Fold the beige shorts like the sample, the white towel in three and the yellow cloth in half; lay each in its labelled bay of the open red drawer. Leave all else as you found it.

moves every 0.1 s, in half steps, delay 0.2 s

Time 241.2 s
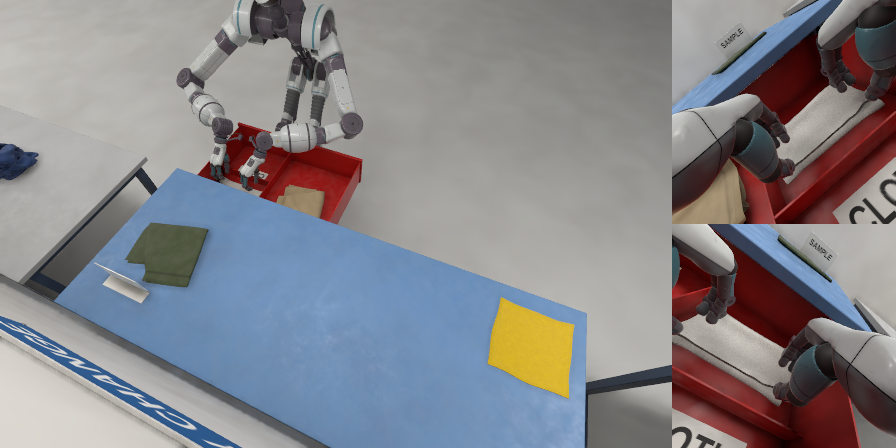C558 R344830547496600492463491407032t521532653i530584655m506584655e289776672 L384829529495600492559509580032t521468653i530416655m506416655e515783582

R500462500e494486494 L502462500
R500478498e496492496 L500478498
R500492500e498496498
hold
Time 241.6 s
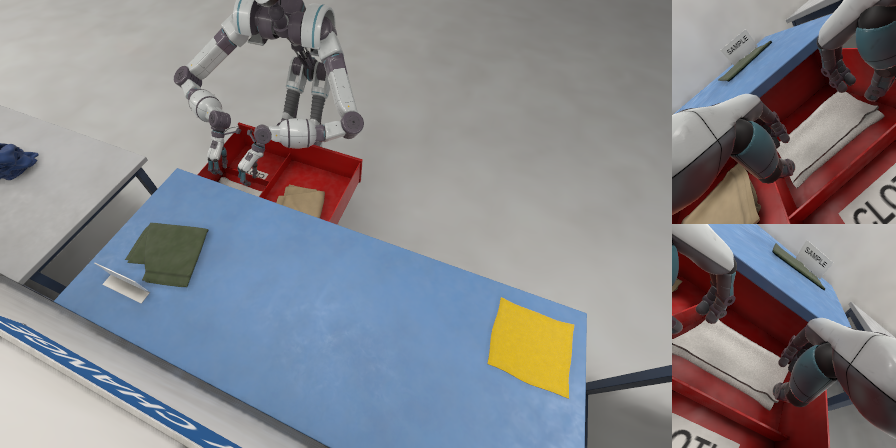C558 R344819547496600492463491407032t521532653i530584655m506584655e287772671 L384819529494600492559509580032t521468653i530416655m506416655e515779580

hold
R502484500500500498500 L502484500502498500500
R502466498500498498500i500501500 L504464500i500499500m500499500
R502442498 L504442500502496498500e498472480
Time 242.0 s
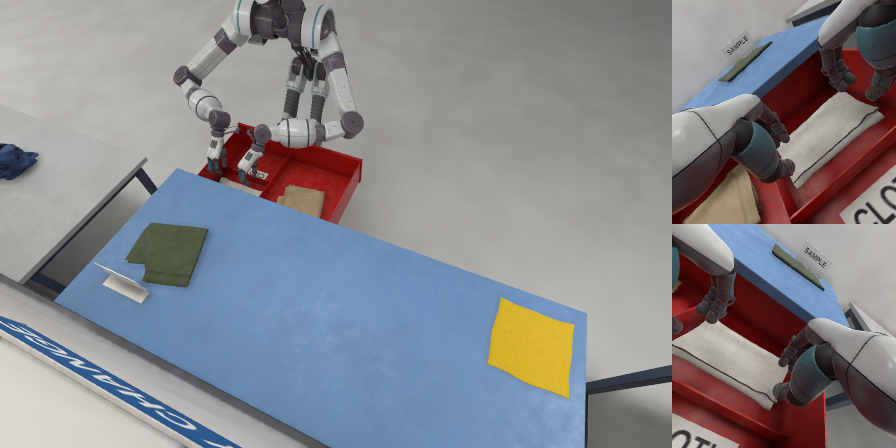C558 R344819547497600492463491407032t521532653i530584655m506584655e287771670 L384819529495600493559509580032t521468653i530416655m506416655e515779579

R504428498502496498500t500499500m500501500 L506428498502496498500t501501500
R504420498504496498500e488464480 L506418496502496498500
R506420496504496498500e490464476 L510420496502496498500
R510420492502496500500e494466472 L512422496502496498500
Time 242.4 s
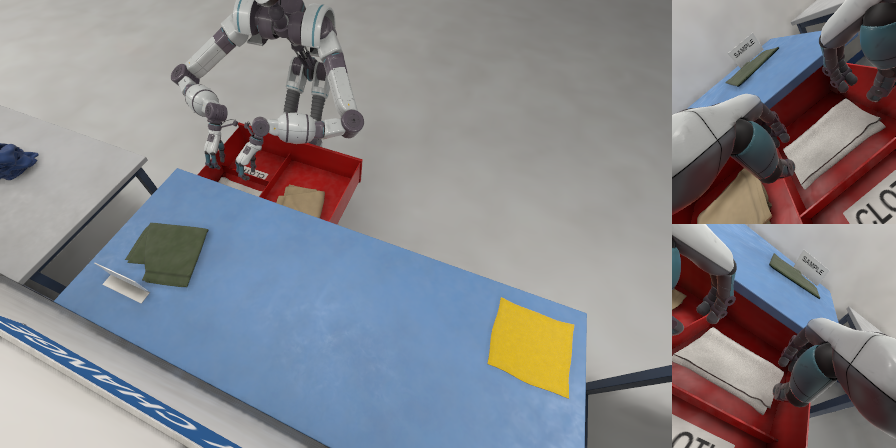C558 R345805547498600493466493406033t521531653i530585655m506585655e285766668 L385805529495600494557508582034t521469653i530415655m506415655e515773575

R512420490502496500500e498468468 L514422494504496498500
R514422490504496500500 L516422492504496498500
R514422492504496498500 L516422494502496498500
R516422490504496498500 L516422494502496498500
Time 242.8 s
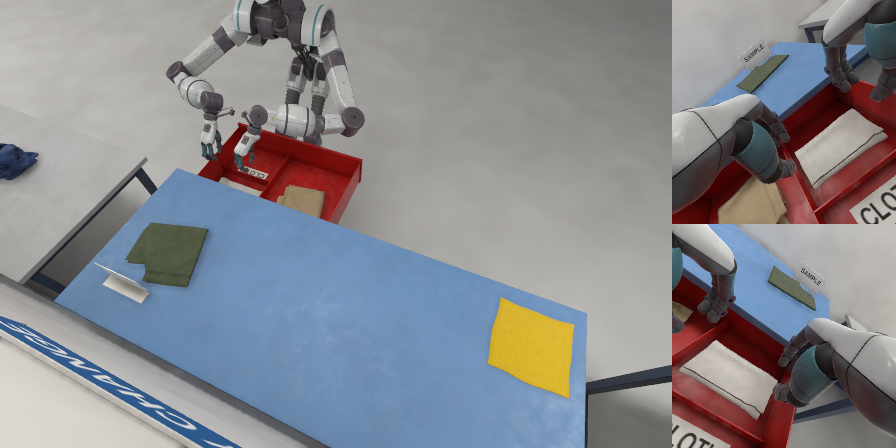C558 R347788545498600494468494405034t521531653i530585655m506585655e284759662 L388788528497600496555505584034t522469653i530415655m506415655e515767571

R514424490502496498500 L516424494e496460480
R510436492502496500500 L512436492502498498500e498462482
R508454496 L510454496502498498500
R504476496 L504478498
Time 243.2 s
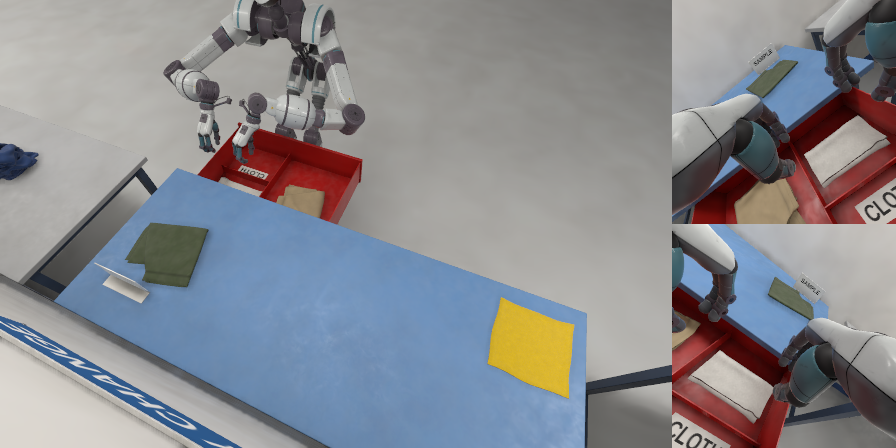C558 R350773544499600496471496404034t521531653i530585655m506585655e285754655 L391773526498600497553504585034t522469653i530415655m506415655e514759567

hold
hold
L500498500
hold
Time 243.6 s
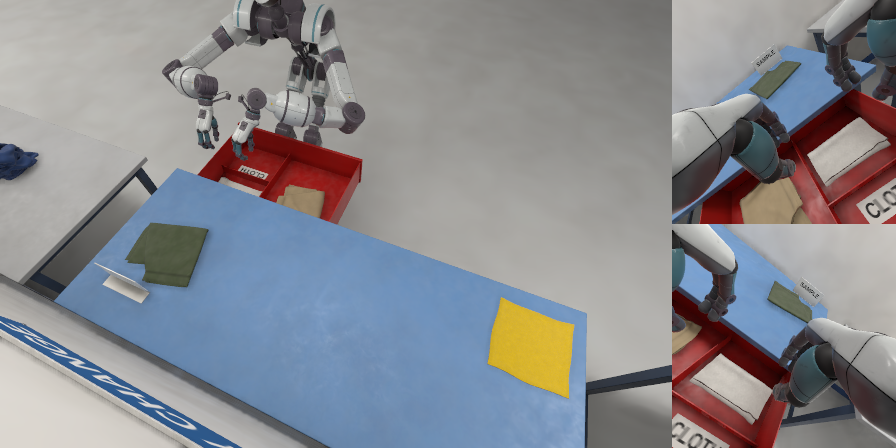C558 R350770543499600496471496404034t521531653i530585655m506585655e285752654 L392770526498600497552503585034t522469653i530415655m506415655e514758567

hold
hold
L500500500
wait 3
B500502500
B501504500
R502500500 B502506500
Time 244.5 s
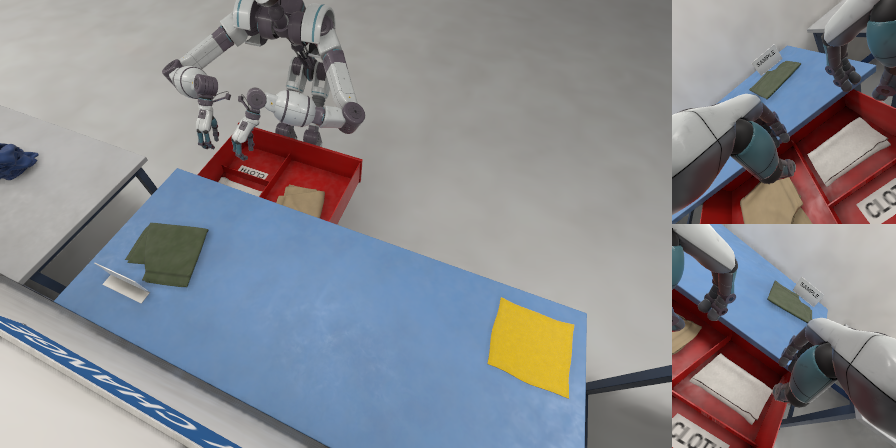C558 R350770543499600496471496404034t521531653i530585655m506585655e285752653 L392770526498600497552503585034t522469653i530415655m506415655e514758566

B502508500
B502510500
B503512500
B503514500
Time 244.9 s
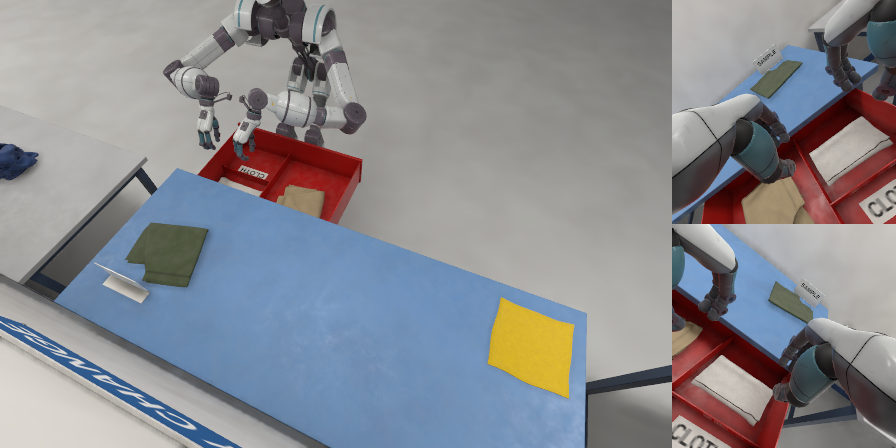C558 R352770542499600496471496404034t521531653i530585655m506585655e287752652 L394770525498600497552503585034t522469653i530415655m506415655e516758565

B504516500
B504517500
L500500500 B505519500
B505521500
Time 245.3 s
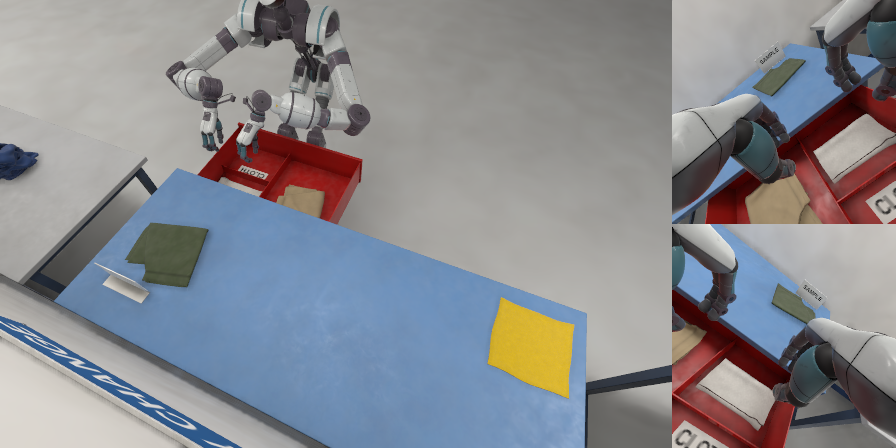C558 R358770538499600496471496404034t521531653i530585655m506585655e294752648 L399770521498600497552503585034t522469653i530415655m506415655e522758561

B505523500
B506525500
B506527500
B507528500
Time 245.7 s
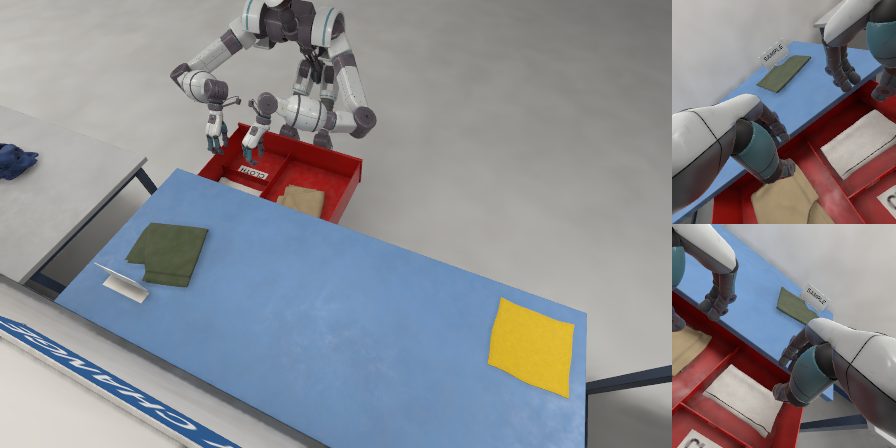C558 R365770533499600496471496404034t521531653i530585655m506585655e302752643 L407770516498600497552503585034t522469653i530415655m506415655e530758556

B507529500
B508531499
B508532499
B508534500
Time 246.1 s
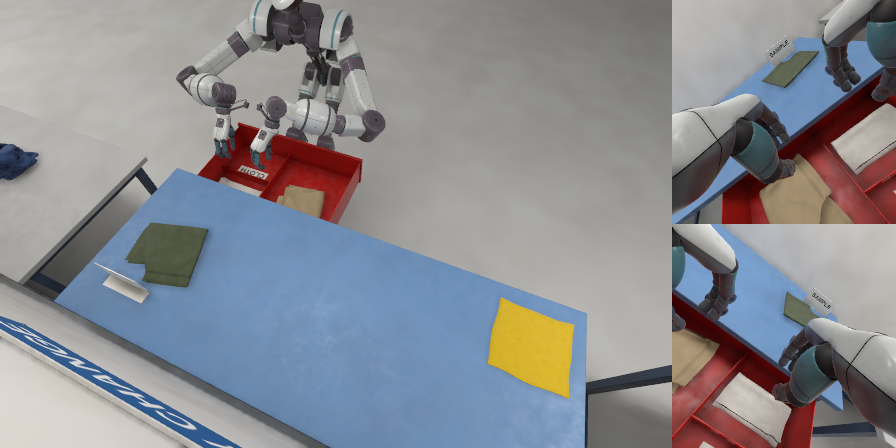C558 R376770526499600496471496404034t521531653i530585655m506585655e312752636 L417770509498600497552503585034t522469653i530415655m506415655e541758548

B508535500
B508536500
B509537500
B509538500
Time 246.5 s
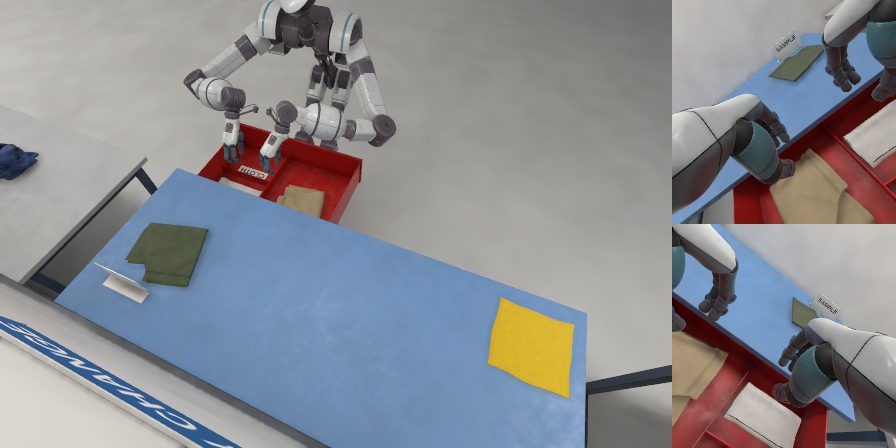C558 R387770518499600496471496404034t521531653i530585655m506585655e324752628 L429770501498600497553503585034t522469653i530415655m506415655e553758540

B509539500
B509540500
B510540500
B510541499
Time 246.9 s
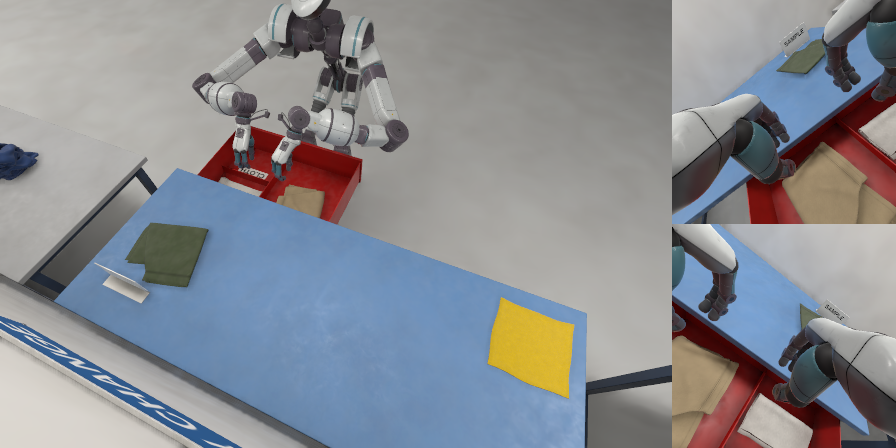C558 R401770509499600496471496404034t521531653i530585655m506585655e338752618 L443770492498600497552503585034t522469653i530415655m506415655e567758531

B510541500
B510542500
B510542500
B510543499
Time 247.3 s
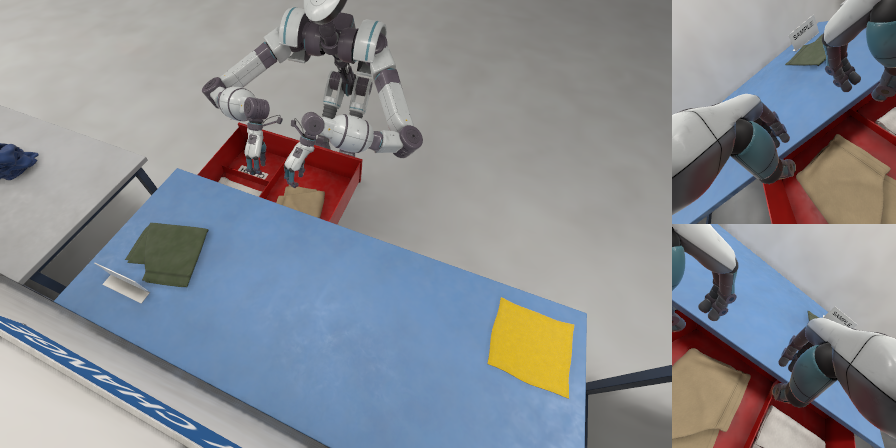C558 R414770501499600496471496404034t521531653i530585655m506585655e349752611 L455770484498600497553503585034t522469653i530415655m506415655e577758523

B510543500
B510543500
B510542500
B510542500
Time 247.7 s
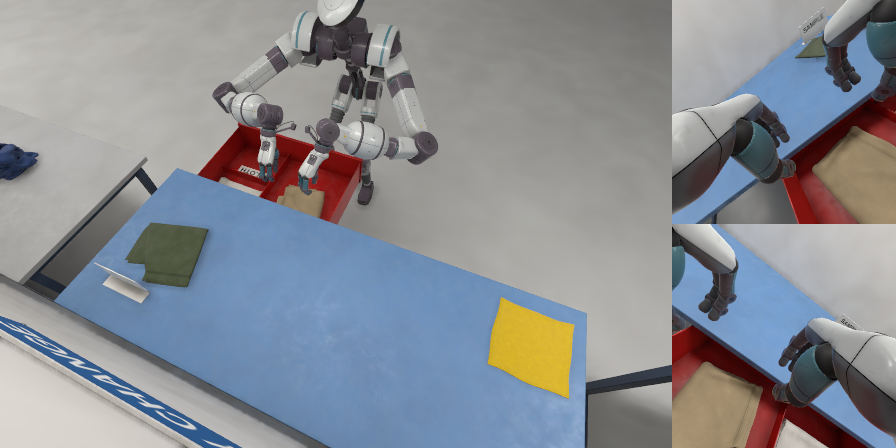C558 R431770489499600496471496404034t521531653i530585655m506585655e368752598 L472770472498600497553503585034t522469653i530415655m506415655e596758511

B510542500
B510542500
B510541500
B509540500
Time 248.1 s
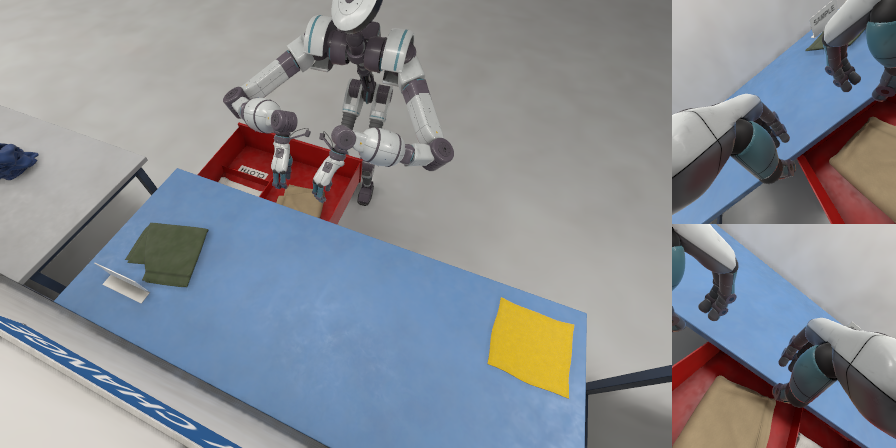C558 R446770479499600496471496404034t521531653i530585655m506585655e383752588 L487770462498600497553503585034t522469653i530415655m506415655e611758500

B509540499
B509539499
B509538500
B509538500
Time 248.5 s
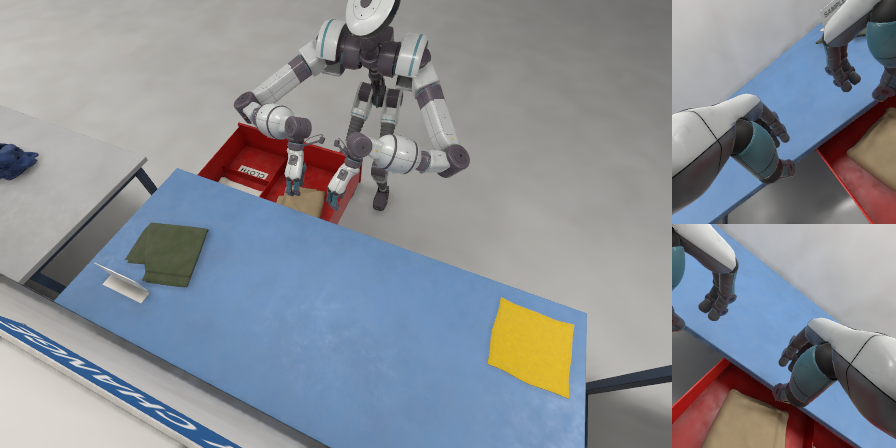C558 R458770471499600496471496404034t521531653i530585655m506585655e394752581 L500770454498600497553503585034t522469653i530415655m506415655e622758493

B509537500
B509535500
B508534500
B508533500
